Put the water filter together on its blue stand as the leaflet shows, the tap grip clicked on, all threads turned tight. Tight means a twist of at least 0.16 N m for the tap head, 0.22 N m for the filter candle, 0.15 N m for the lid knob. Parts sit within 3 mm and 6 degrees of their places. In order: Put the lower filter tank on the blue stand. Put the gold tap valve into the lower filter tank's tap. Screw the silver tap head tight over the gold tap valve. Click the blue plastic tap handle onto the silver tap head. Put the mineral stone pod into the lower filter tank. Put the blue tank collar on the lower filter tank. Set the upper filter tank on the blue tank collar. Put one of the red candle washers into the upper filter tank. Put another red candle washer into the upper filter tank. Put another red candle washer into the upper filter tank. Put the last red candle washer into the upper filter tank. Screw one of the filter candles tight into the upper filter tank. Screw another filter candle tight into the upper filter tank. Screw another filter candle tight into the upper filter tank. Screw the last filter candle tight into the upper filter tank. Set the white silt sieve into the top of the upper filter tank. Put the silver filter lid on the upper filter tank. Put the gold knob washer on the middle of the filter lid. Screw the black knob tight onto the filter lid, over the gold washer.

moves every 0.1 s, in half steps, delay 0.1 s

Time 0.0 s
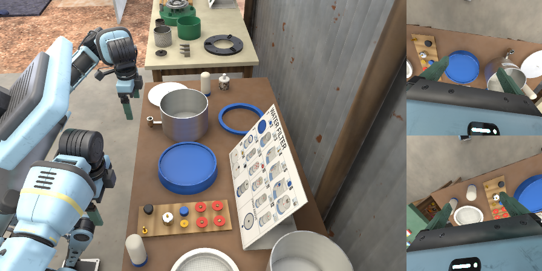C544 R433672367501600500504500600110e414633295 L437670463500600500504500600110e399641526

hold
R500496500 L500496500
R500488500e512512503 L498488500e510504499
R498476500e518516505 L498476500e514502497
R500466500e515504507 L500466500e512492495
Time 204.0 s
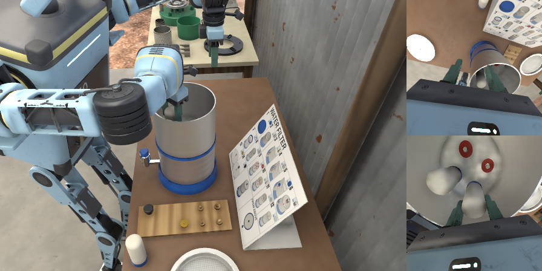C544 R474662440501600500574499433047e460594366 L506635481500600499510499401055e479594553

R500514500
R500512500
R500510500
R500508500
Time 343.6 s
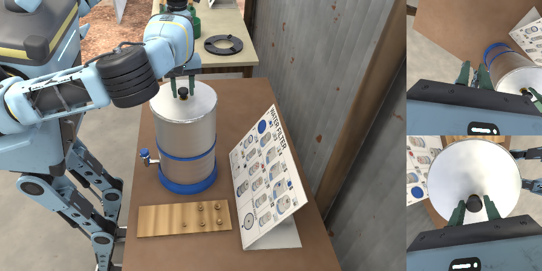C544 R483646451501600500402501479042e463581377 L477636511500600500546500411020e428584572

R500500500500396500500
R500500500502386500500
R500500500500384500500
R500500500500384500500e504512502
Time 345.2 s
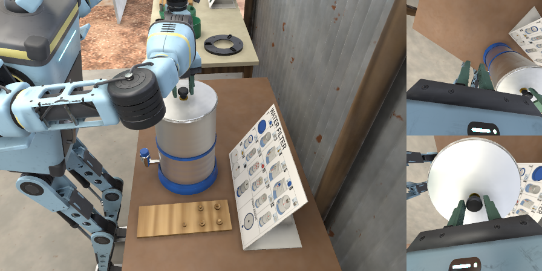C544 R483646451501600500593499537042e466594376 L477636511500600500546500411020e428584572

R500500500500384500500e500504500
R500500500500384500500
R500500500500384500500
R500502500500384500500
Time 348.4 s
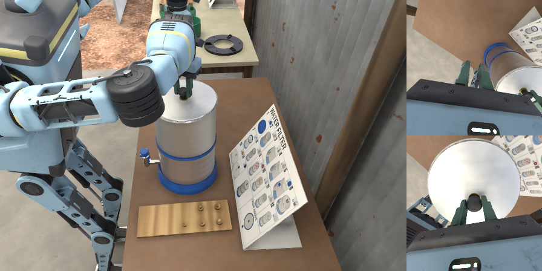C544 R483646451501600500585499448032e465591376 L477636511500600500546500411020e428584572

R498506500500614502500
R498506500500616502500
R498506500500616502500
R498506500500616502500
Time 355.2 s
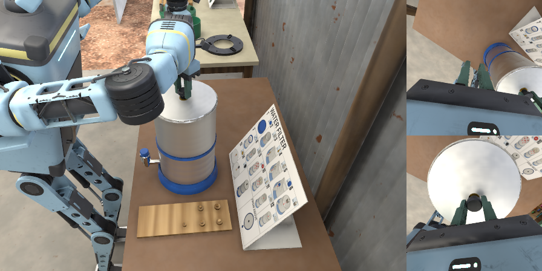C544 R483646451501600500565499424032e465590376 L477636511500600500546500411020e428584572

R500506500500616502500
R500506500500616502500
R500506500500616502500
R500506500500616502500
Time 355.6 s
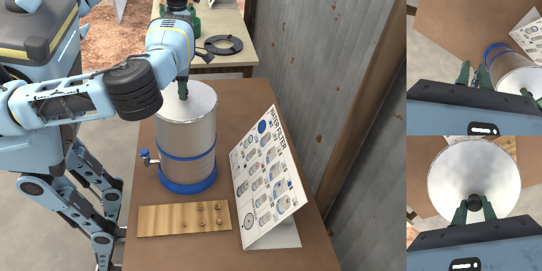C544 R483646451501600500484500401032e465588376 L477636511500600500546500411020e428584572

R500506500500616500500e494480502
R500506500500616500500
R500506500500608500500
R500506500500568500500
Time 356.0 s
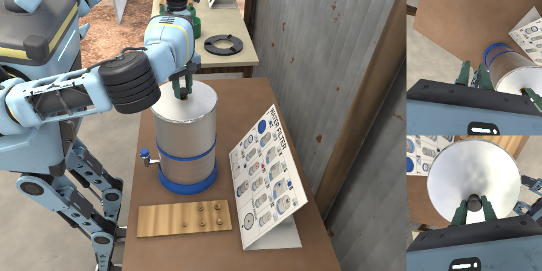C544 R483646451501600500414501449032e464584377 L477636511500600500546500411020e428584572

R500506500500524500500
hold
hold
R500506500500500500510
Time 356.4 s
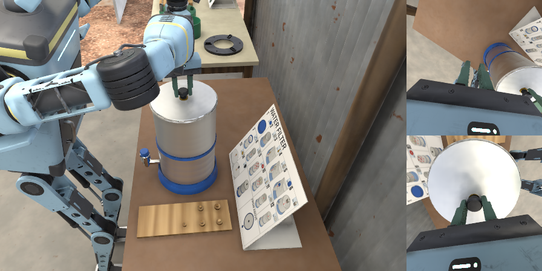C544 R483646451501600500403501478032e463582377 L477636511500600500546500411020e428584572

hold
hold
hold
R500498500500474500500
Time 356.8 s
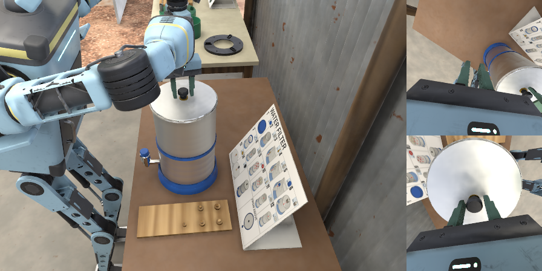C544 R483647451501600500402501478042e464583377 L477636511500600500546500411020e428584572

R500500500500430500500
R500500500500398500500
R500500500500388500500
R500500500500388500500
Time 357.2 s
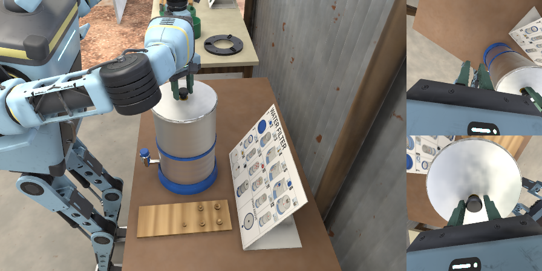C544 R483646451501600500429500429042e464585377 L477636511500600500546500411020e428584572

R500502500500388500500
R500500500500388500500
R500500500500388502500
R500500500500388500500e502508500
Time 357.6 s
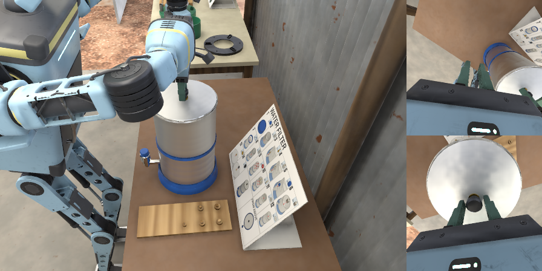C544 R483646451501600500506500400042e465589376 L477636511500600500546500411020e428584572

R500500500502390500500
R500500500500390500500
R500500500500388500500
R500500500500388500500
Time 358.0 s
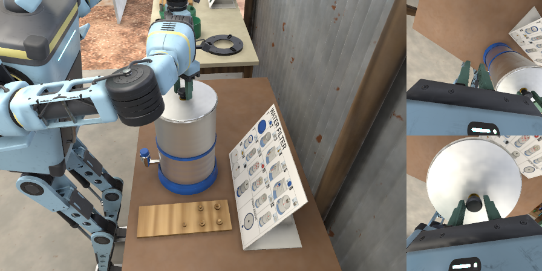C544 R483646451500600499578499437042e465591376 L477636511500600500546500411020e428584572

R500500500500388500500
R500500500500388500500
R500500500502388500500e500504500
R500500500502388500500
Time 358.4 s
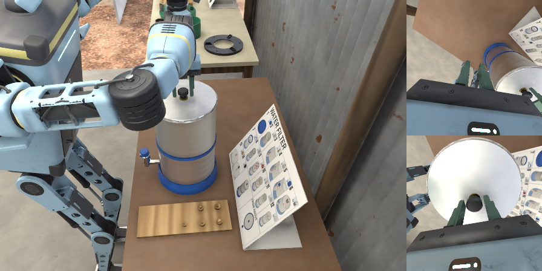C544 R483646451501600500599499517042e466594376 L477636511500600500546500411020e428584572

R500500500500388500500
R500502500500414500500
R500500500500458500500
R500498500500490500460
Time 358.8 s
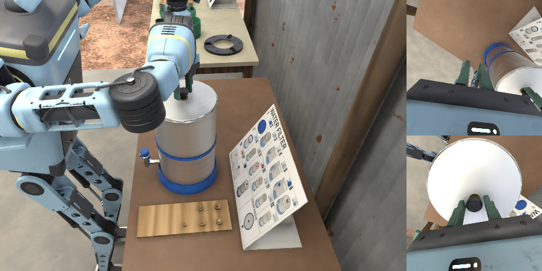C544 R483646451501600500564500577042e466595376 L477636511500600500546500411020e428584572

R500500500500500500460
R500500500500500500460
hold
R500502500500526500500
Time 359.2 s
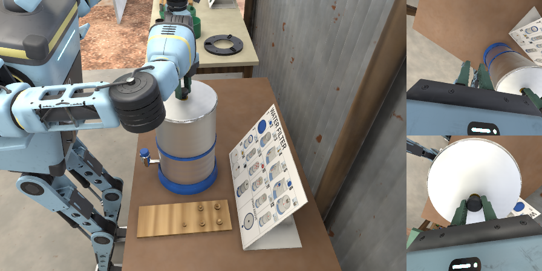C544 R483646451501600500563500578032e466595376 L477636511500600500546500411020e428584572

R500504500500570500500
R500504500498600500500
R500504500500610500500
R500504500500614502500e500488500
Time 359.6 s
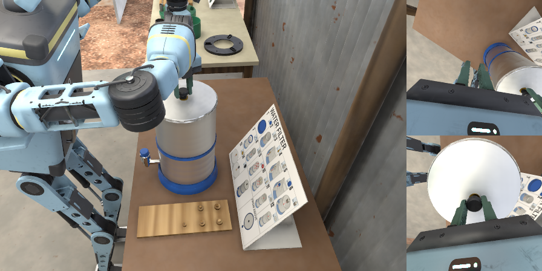C544 R483646451501600500594499534032e466595376 L477636511500600500546500411020e428584572

R500504500500614502500
R500506500500612502500
R500506500500612502500
R500506500500614502500
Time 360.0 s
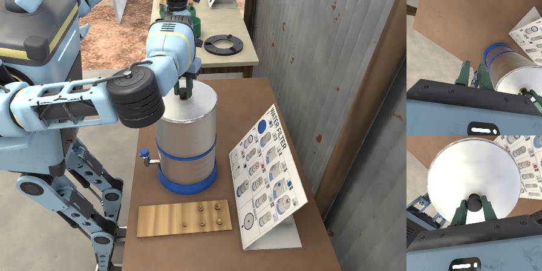C544 R483646451501600500592499462032e466592376 L477636511500600500546500411020e428584572

R500506500500612502500
R500508500500612502500
R500510500500612502500e498488502
R500512500500600502500
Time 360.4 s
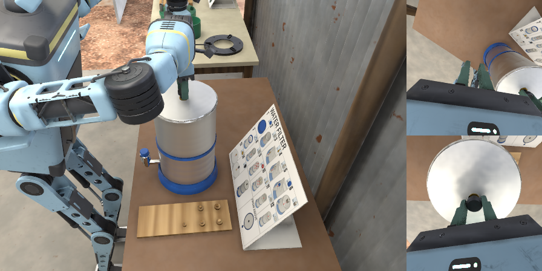C544 R483646451501600500522499402032e465590376 L477636511500600500546500411020e428584572

R500512500500578502500
R500512500500558502500
R500512500500544502500
R500512500500530502500
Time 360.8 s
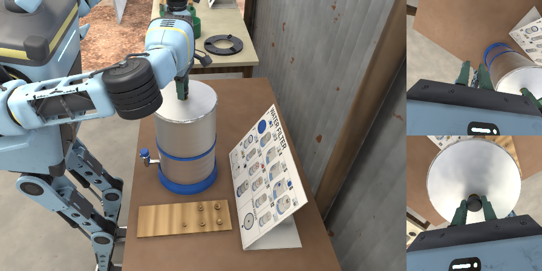C544 R483646451501600499469500405032e465588376 L477636511500600500546500411020e428584572

R500512500500516500500
hold
hold
R500506500
R500502500500500500500
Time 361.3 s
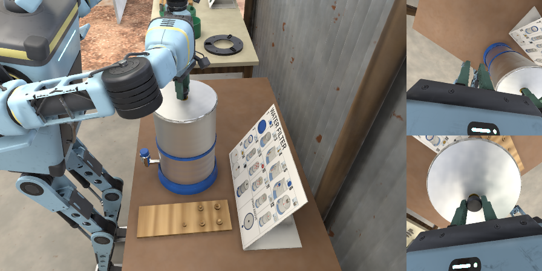C544 R483646451501600499460500408032e465587376 L477636511500600500546500411020e428584572

hold
R500502500500500500516
hold
hold
